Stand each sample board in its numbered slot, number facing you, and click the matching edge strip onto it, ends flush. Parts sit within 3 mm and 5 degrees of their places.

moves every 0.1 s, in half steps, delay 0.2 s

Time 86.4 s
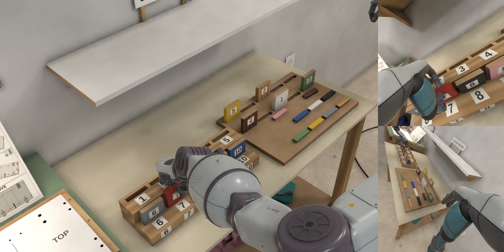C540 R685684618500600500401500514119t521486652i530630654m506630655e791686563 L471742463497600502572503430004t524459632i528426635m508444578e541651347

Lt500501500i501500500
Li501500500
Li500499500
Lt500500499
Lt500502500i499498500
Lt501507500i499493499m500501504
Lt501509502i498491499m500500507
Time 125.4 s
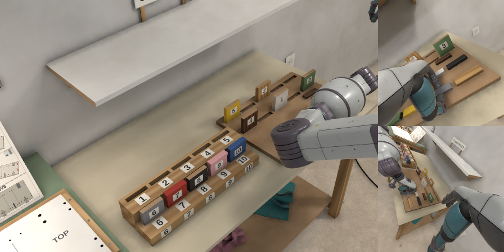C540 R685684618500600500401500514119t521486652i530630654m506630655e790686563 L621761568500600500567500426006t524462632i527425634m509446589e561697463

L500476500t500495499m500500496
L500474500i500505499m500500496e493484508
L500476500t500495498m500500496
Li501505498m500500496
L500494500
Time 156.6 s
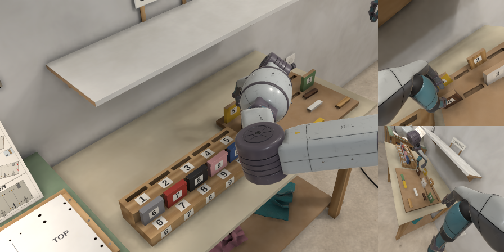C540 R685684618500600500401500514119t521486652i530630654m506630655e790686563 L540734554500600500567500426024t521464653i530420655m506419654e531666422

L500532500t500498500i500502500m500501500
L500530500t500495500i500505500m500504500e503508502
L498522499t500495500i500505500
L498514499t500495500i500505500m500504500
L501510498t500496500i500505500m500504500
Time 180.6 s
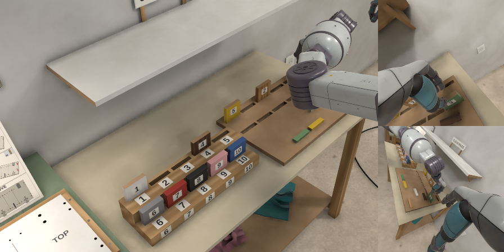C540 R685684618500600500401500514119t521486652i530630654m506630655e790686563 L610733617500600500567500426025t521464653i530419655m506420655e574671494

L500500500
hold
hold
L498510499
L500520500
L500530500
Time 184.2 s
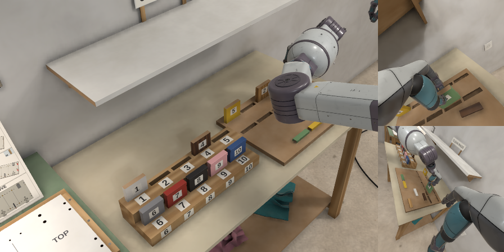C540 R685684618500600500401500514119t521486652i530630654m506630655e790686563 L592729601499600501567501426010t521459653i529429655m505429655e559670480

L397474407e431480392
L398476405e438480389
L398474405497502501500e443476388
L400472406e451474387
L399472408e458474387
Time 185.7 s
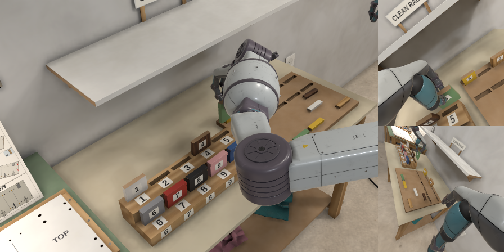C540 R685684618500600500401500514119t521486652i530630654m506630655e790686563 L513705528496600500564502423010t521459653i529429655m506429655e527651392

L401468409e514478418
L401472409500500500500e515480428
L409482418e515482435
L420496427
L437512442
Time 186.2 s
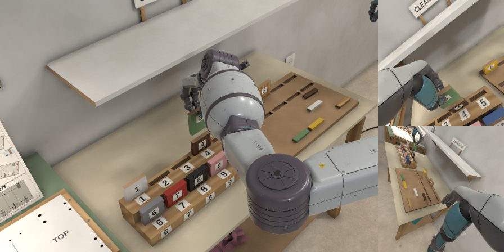C540 R685684618500600500401500514119t521486652i530630654m506630655e790686563 L488698505496600501564503423010t521459653i529429655m506429655e530646372

L453526458
L468548472
L477566480
L487574487
L494570494e503518499
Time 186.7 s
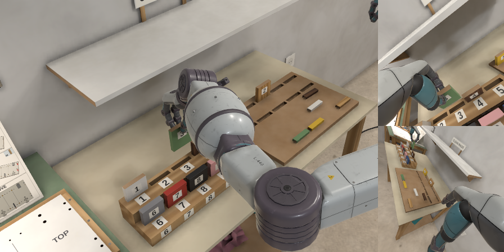C540 R685684618500600500401500514119t521486652i530630654m506630655e790686563 L477707495497600500564502423010t521459653i529429655m506429655e533648366

L498554499e502512501
L500536500e501510503
L502520501e501504498
hold
hold
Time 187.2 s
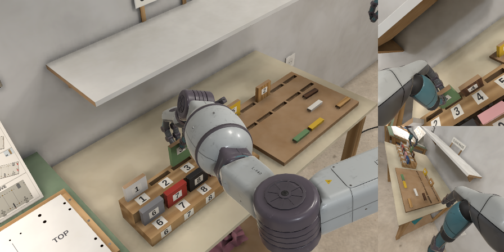C540 R685684618500600500401500514119t521486652i530630654m506630655e790686563 L476720494496600500564502423010t521459653i529429655m506429655e533651366

hold
hold
L500504500
L500508500501498503500
L500512500
L500510500500500500500
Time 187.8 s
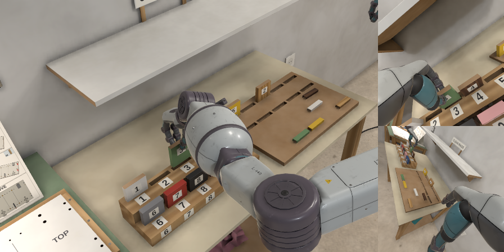C540 R685684618500600500401500514119t521486652i530630654m506630655e790686563 L476720494496600500564503423010t521459653i529429655m506429655e533652366

L500508500
L500508500
L500510500
L500508500
L500506500t499484495i501509497m500508496
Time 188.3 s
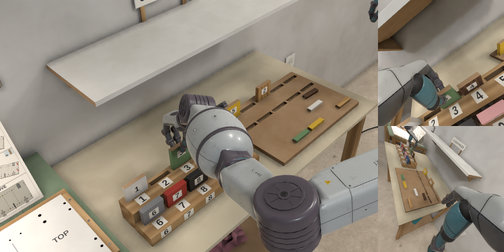C540 R685684618500600500401500514119t521486652i530630654m506630655e790686563 L476723494496600500564503423010t521459653i529429655m506429655e533653366

hold
hold
hold
L500510500
L500518500
L500524500
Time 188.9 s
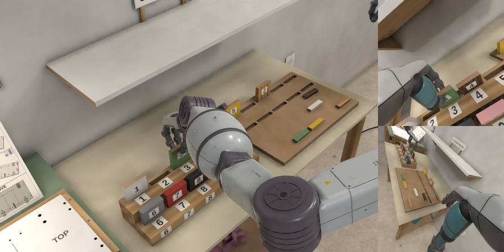C540 R685684618500600500401500514119t521486652i530630654m506630655e790686563 L476724494496600500564503423010t521459653i531429655m505429655e533653366

L500518500
L500514500
L500508500t499488497i499507498m501506497
Lt500496499i500502499m500502499
Lt500501500i500499500m500499500
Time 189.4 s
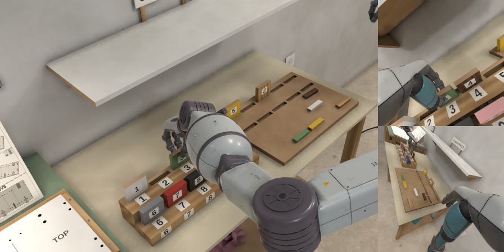C540 R685684618500600500401500514119t521486652i530630654m506630655e790686563 L476729494496600500564503423010t521459653i531429655m505429655e533655367

L500498500
Li500499500m500499500
Lt500500499i500499500m500499500
Lt500503500i500497500m500497500
Lt500504500i500496500m500496500
hold
Lt501500500i500498500m500497500
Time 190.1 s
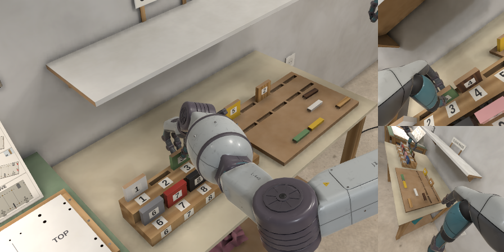C540 R685684618500600500401500514119t521486652i530630654m506630655e790686563 L476729494496600500564503423015t521462653i531426655m505426655e533655367

Lt500498500
Lt500498500i499499500
L500496500
L500482500
L502466501
L505462508
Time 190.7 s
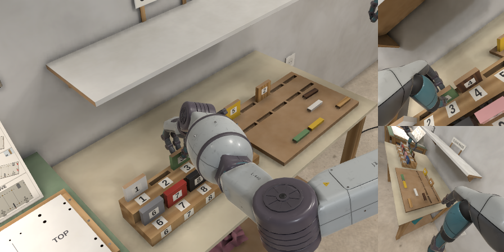C540 R685684618500600500401500514119t521486652i530630654m506630655e790686563 L476728494496600500564503423021t521463653i530422655m505422655e533655367

L511468516
L524476538
L535484558t500501500i500499500m500498500e487500541
L548492580t500502500i500498500e484502558
L555498591e483508569
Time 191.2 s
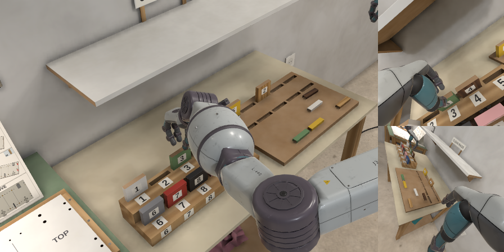C540 R685684618500600500401500514119t521486652i530630654m506630655e791686563 L479720499496600501564503423021t521463653i530422655m505422655e532653371

L563502598501498498500e485514577
L563504598499498497500e486518582
L560502598e489514586
L561508597499498497500e492516588
L561506597e496516589
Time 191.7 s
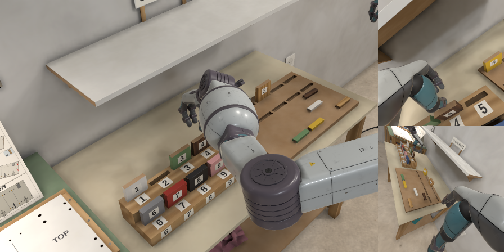C540 R685684618500600500401500514119t521486652i530630654m506630655e790686563 L494720522497600500565502424024t521465653i530420655m505420655e528656390

L561504597499498497500e501514593
L561508597e503514597
L560508598501498498500e506514596
L561512597e511516595
L560512596e516516595
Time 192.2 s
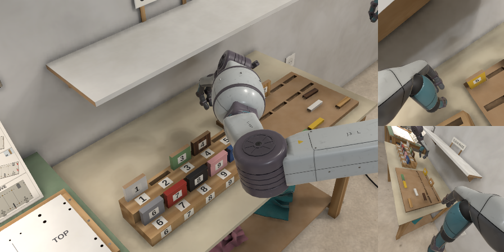C540 R685684618500600500401500514119t521486652i530630654m506630655e791686563 L509722547499600500566500425025t521465653i530420655m505420655e528660414

L556516586500500500500e518514587
L549528571e519518574
L532532549
L518536529
L506538510
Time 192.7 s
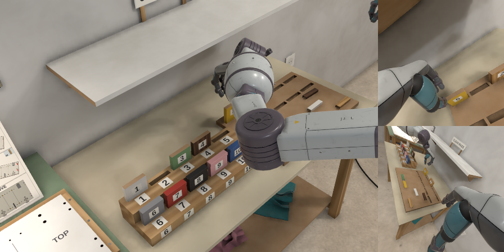C540 R685684618500600500401500514119t521486652i530630654m506630655e791686563 L522726567500600499567499426025t521465653i530420655m505420655e532663432

L502532504
L500520500
hold
hold
hold
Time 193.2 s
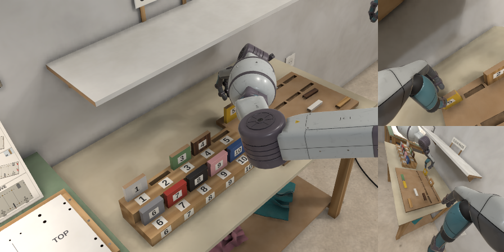C540 R685684618500600500401500514119t521486652i530630654m506630655e790686563 L525734571500600500567500425025t521465653i530420655m505420655e534668436

hold
L500508500
L501518498
L501530498
L500532500t500498500i500503500m501503500
L500528500t500494500i500506500m501506500e503508502
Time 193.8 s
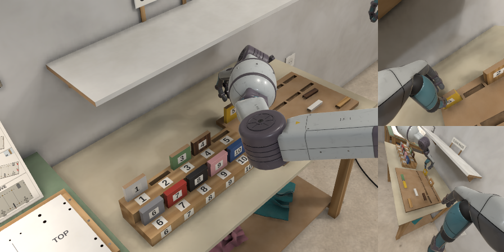C540 R685684618500600500401500514119t521486652i530630654m506630655e790686563 L525736571500600500567500425025t521465653i530420655m505420655e535670436

L500522500i500506500m500506500e502504501
L500514500t500495500i500506500m500506500
L500510500t500495500i500506500m500506500
Lt500499499i500502499m500502499
Lt501493498i500504498m500502498
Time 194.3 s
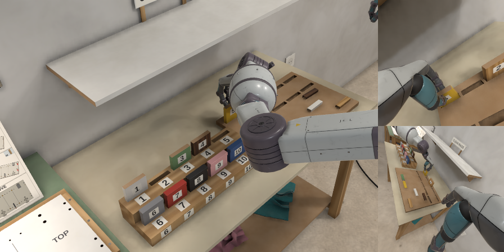C540 R685684618500600500401500514119t521486652i530630654m506630655e790686563 L525742571500600500567500425013t521460654i530427655m506427655e535671436

Lt502486496i500507497m500504498
Lt502482494i500510496m500505497
Lt502483495
Li500511497m500506498
L500494500
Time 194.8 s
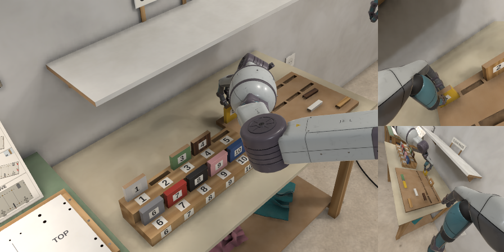C540 R685684618500600500401500514119t521486652i530630654m506630655e790686563 L525743571500600500567500425010t521458653i530428654m506428655e535671436

L500488500
L500480500
L500474500
L500472500
L500474500
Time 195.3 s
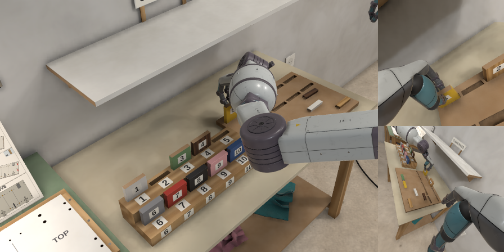C540 R685684618500600500401500514119t521486652i530630654m506630655e790686563 L525741571500600500567500425010t521458653i530428655m505428655e535671436

L500484500
hold
hold
L498486492
L493470480e489480479
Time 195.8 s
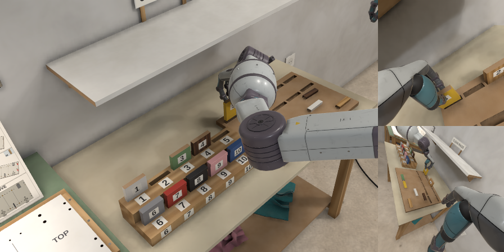C540 R685684618500600500401500514119t521486652i530630654m506630655e790686563 L525736571500600500567500425010t521458653i531428655m505428655e534669436

L483456458e482472457
L476454435e479474434
L471456415502500501500e477476412
L467456406e481474403
L467458402502500501500e484474398
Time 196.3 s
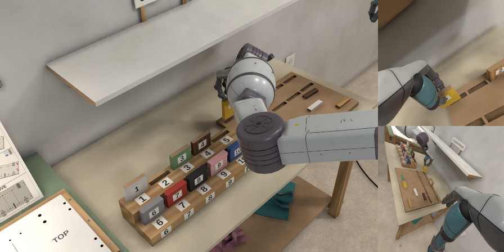C540 R685684618500600500401500514119t521486652i530630654m506630655e790686563 L521727561499600500567501425010t521458653i531428655m505428655e530663423

L469458403502500501500e489474396
L474462403e495476399
L475460409500500500500e498474406
L480472423e500480421
L485484440e503486439
